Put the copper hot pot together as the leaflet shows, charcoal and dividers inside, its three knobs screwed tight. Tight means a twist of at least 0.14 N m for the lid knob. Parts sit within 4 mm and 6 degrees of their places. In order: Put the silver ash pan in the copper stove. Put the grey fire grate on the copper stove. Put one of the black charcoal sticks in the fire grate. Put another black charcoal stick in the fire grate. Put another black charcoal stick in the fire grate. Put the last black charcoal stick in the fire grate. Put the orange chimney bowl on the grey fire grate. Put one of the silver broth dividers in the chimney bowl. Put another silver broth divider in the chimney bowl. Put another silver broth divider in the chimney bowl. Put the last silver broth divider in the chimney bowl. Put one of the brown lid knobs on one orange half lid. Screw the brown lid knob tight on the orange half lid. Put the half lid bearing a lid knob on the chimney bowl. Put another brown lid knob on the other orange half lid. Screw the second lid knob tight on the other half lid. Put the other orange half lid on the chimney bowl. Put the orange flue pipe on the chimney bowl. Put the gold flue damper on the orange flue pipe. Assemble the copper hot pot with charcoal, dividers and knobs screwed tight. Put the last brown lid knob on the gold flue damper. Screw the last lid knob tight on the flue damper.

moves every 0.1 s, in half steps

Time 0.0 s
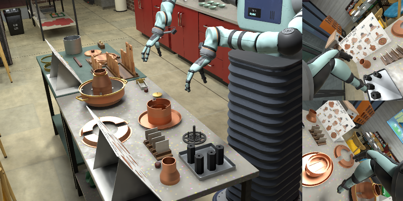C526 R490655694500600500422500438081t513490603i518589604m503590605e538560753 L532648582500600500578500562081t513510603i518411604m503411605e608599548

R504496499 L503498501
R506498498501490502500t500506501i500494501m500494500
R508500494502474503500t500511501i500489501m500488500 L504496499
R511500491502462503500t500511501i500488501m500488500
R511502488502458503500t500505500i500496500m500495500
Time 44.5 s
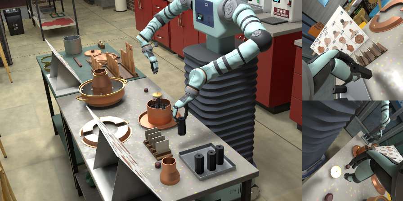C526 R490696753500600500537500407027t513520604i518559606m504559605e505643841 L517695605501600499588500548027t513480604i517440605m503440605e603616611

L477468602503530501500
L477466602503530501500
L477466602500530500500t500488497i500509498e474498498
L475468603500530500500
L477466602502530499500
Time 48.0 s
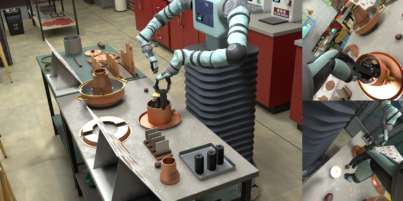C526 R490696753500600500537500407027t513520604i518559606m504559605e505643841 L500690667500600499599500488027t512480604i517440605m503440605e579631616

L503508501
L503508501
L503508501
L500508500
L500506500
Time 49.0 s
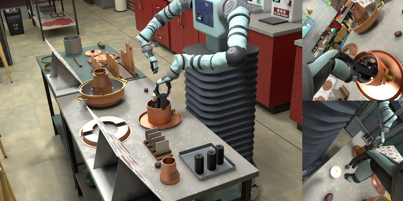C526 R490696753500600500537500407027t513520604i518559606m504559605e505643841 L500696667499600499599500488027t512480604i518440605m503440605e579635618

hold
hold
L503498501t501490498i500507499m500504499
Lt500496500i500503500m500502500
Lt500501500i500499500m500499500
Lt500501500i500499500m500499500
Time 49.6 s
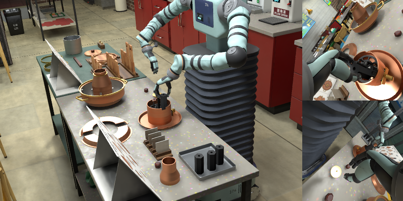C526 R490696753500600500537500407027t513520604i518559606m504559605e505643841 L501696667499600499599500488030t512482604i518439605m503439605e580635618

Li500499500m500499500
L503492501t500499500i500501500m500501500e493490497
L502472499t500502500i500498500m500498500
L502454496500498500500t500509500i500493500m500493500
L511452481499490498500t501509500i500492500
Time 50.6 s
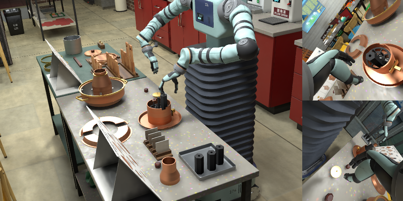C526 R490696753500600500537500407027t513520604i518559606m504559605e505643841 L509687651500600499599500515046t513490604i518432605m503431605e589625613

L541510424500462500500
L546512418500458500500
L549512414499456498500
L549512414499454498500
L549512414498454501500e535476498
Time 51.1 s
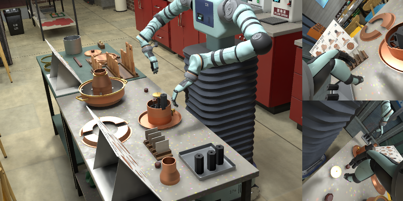C526 R490696753500600500537500407027t513520604i518559606m504559605e505643841 L521691628501600500584499554046t513490604i518432605m503431605e603619611

L549514414498456501500
L547512416499456498500
L546510414499454498500
L548512413497454499500
L549512414498456501500
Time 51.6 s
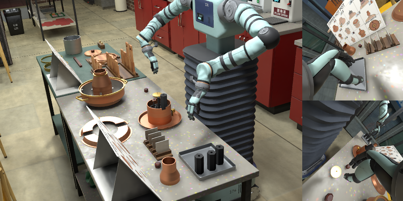C526 R490696753500600500537500407027t513520604i518559606m504559605e505643841 L534695603501600500554500584046t513490604i518432605m503431605e610614611

L547512416500456500500
L547512416499456498500
L547512416497456499500
L547512416498456501500e497498499
L546510418500456500500e493506500
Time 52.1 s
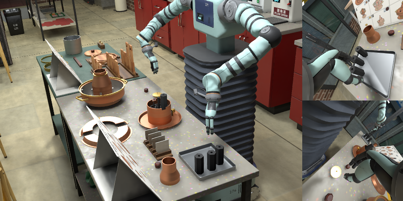C526 R490696753500600500537500407027t513520604i518559606m504559605e505643841 L547699579500600500514500599046t513490604i518432605m503431605e612613612

L543508423499458498500e494512502
L533508442497468499500e487514499
L522504464497480499500e493510500
L511500483500490500500
hold
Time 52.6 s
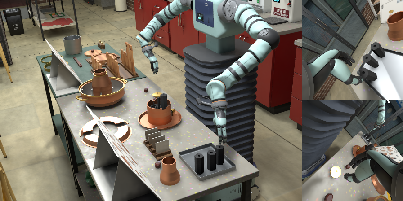C526 R490696753500600500537500407027t513520604i518559606m504559605e505643841 L553701567500600501491499600046t513490604i518432605m503431605e610616612

R501498502 L501496502
hold
hold
hold
L499496503
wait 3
L502514503498500501500
L502532503
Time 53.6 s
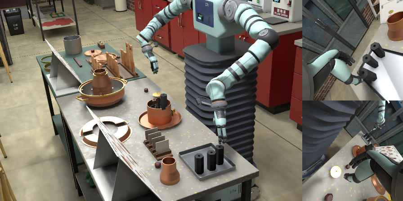C526 R490696753500600500537500407027t513520604i518559606m504559605e505643840 L553702567500600500492500600046t513490604i518432605m503431605e610617612

L501538502
L501538502t500496500i500503500m500503500
L501532502t500491500i500508500m500508500
L501522502t500488500i500512500m500512500
L502510503t500499500i500501500m500501500
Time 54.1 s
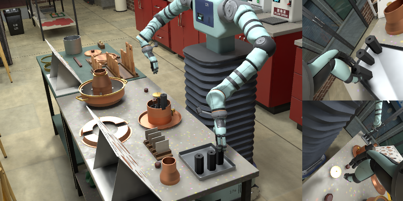C526 R490696753500600500537500407027t513520604i518559606m504559605e505643840 L553713567500600500492500600032t513483605i518439606m503438605e607625613

Lt500494499i500504499m501501499
Lt501490498i500506498m501502499
Lt501486497i500509498m500505499
hold
Lt501488497i499509498m500504499
hold
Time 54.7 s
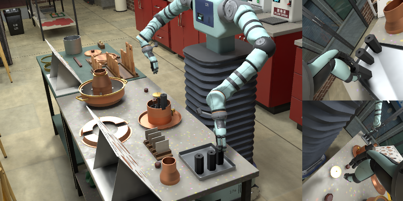C526 R490696753500600500537500407027t513520604i518559606m504559605e505643840 L553713567500600500492500600028t513480604i518440605m503440605e607625613

hold
L499472506m500504499
L495448511500504500500
L485448532500514500500
L475456553500524500500
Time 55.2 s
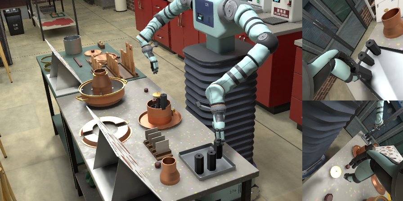C526 R490696752500600500537500407027t513520604i518559606m504559605e505643840 L551705570500600500497500600027t513480604i517440605m503440605e610619612

L466460571500532500500
L459462583500536500500
L459462586500538500500
L458462588502540499500e498480497
L458462588502540499500e495482496
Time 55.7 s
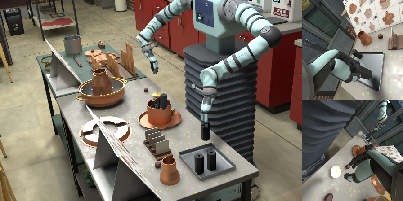C526 R490696753500600500537500407027t513520604i518559606m504559605e505643840 L541695592500600499531501595027t513480604i517440605m503440605e612613612

L458464588503540501500e491488497
L457462587501540502500
L457462587500540500500
L457462587502540499500
L457462587503540501500
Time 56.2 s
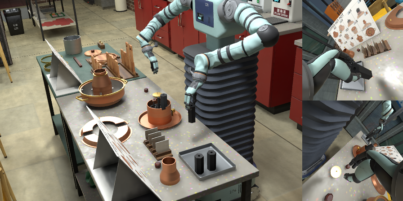C526 R490696753500600500537500407027t513520604i518559606m504559605e505643840 L530687613500600499561501579027t513480604i517440605m503440605e608612611

L457464587503540501500
L457464587500540500500
L457462587500540500500
L457462587503540501500
L459462586503538501500
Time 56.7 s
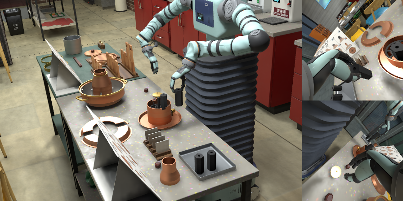C526 R490696753500600500537500407027t513520604i518559606m504559605e505643840 L516676639500600499588500547027t513480604i517440605m503440605e599616610

L459462586500538500500e439512502
L459464583500538500500
L462466581503536501500
L469474569503532501500
L474484558500528500500
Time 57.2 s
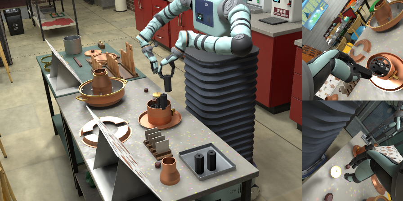C526 R490696753500600500537500407027t513520604i518559606m504559605e505643840 L506668661500600500599500514027t513480604i517440605m503440605e582620612

L475500553500524500500
L476514550503522501500t500488498
L478528546501522502500
L480538542501520502500
L486550533501514502500
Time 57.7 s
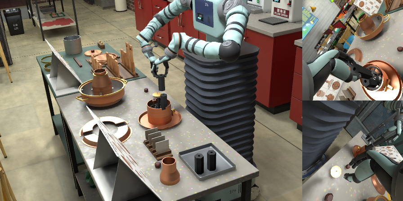C526 R490696753500600500537500407027t513520604i518559606m504559605e505643841 L499674675501600500600499492027t512480604i517441605m503440605e572628618

L491556523500510500500
L496552512500506500500
L501540504
L503520501
hold
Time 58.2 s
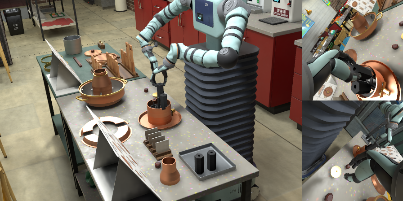C526 R490696753500600500537500407027t513520604i518559606m504559605e505643841 L497686678501600500599499487027t512480605i517441605m503440605e571636621

L503498501
hold
hold
L502498496
L500500493
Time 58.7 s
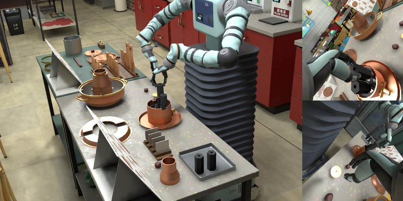C526 R490696753500600500537500407027t513520604i518559606m504559605e505643841 L497686678500600500599500488027t512480605i517441605m503440605e572636621

L500500493499500498500
L500500493
L500500493
L501500494
L502504496
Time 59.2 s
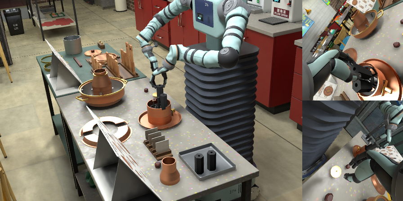C526 R490696753500600500537500407027t513520604i518559606m504559605e505643841 L496687676501600499599499488027t512480605i517441605m503440605e572636621

L502506499
L503508501
L503508501
L501508502
L501508502
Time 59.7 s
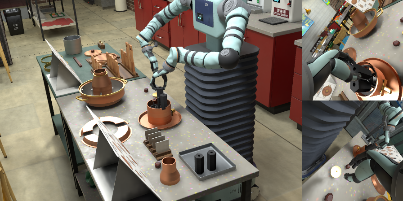C526 R490696753500600500537500407027t513520604i518559606m504559605e505643841 L496690676501600499599499487027t512480605i517441605m503440605e572637622

L502506499
L502506499
L503508501
L503508501
L503508501
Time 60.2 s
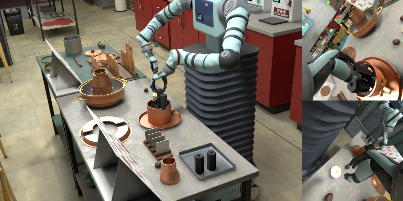C526 R490696753500600500537500407027t513520604i518559606m504559605e505643841 L496693676501600499599499488027t512480605i517441605m503440605e573639622

L503508501
L501506502
L501506502
L503506501
L503504501
